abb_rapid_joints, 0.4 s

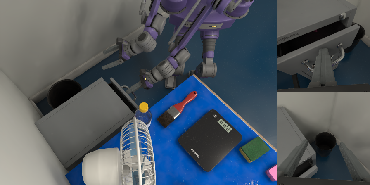R joints 19 19 138 127 -64 85, 353 -506 744, 7 -82 -57, -100 -9 0, 80. L joints -40 59 140 32 37 130, 435 -387 582, 30 -75 -58, -93 -37 0, 0. Torso joints 160. Camera 1002 -298 1707, -45 -3 -89, -9 100 1
T_ROB_R: MoveAbsJ [18.6,19.4,138.4,127.4,-64.3,84.8], vmax, fine, tool0;
T_ROB_R: g_MoveTo 79.7;
T_ROB_L: MoveAbsJ [-39.8,59.0,139.6,31.8,37.1,129.8], vmax, fine, tool0;
T_ROB_L: g_MoveTo 0.0;
Set_torso [160.2];

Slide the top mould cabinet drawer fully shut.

T_ROB_L: MoveAbsJ [-41.3,63.7,134.5,28.4,32.0,136.1], vmax, fine, tool0;
T_ROB_L: g_MoveTo 0.5;
